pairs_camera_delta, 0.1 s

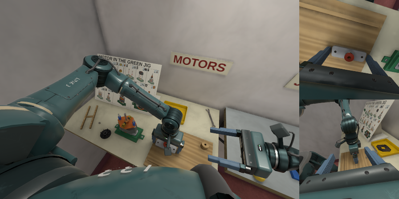R 204 141 367, -87 -5 50, 41 -63 66, 92. L 77 217 544, -1 72 69, -91 -29 30, 110. Base. Head 24 44. Camera 556, 0 -72 -69

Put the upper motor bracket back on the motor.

R: position x=+0 y=+0 z=+0 | L: position x=+0 y=-1 z=-1 grip=-40 | base forward=+0 left=+0 turn_left=+0.0 | head pan=+0.0 tilt=-0.1
